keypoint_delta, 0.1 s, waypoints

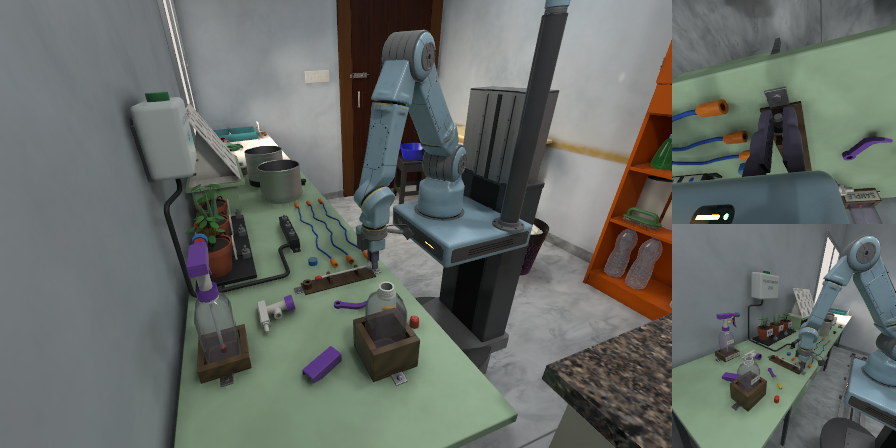R 82 491 726, 1 100 0, 34 0 -94, 11. Camera 523, -2 45 89, 100 4 0

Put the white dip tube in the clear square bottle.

R500459497504500489497500510
